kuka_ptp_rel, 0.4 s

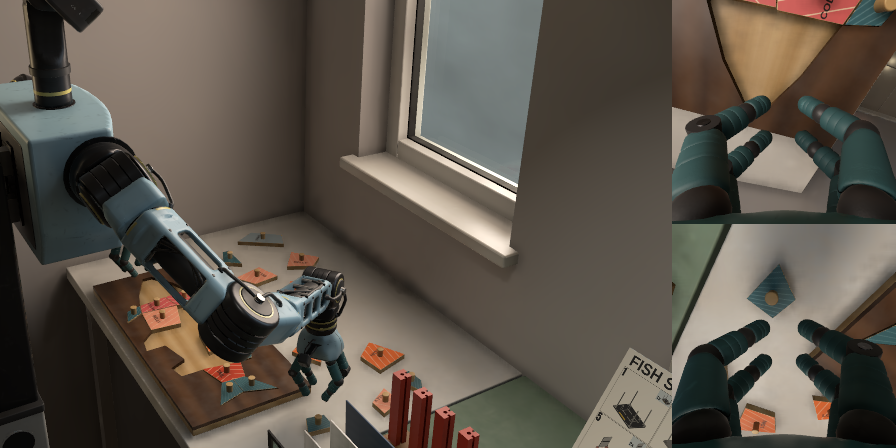R joints 26 56 -54 100 55 -75 -90, 409 -295 888, 0 -1 -100, -61 80 0, 23, tips 19 -20 131, 19 20 131, -19 20 131, -19 -20 131. L joints -31 36 0 126 30 -90 37, 275 308 897, 0 0 -100, -96 -29 0, 23, tips 19 20 131, 19 -19 131, -19 -19 131, -19 19 131. Torso joints 861. Base. Camera -293 -1372 1872, 50 74 -44, 84 -55 3

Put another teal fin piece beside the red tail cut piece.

R: PTP_REL {A1 0.28, A2 -0.44, A3 -0.08, A4 -0.46, A5 -0.07, A6 -0.25, A7 -0.11}
R: GRIP(23.2)
L: PTP_REL {A1 0.44, A2 0.02, A3 -0.07, A4 -0.48, A5 0.22, A6 -0.04, A7 -0.18}
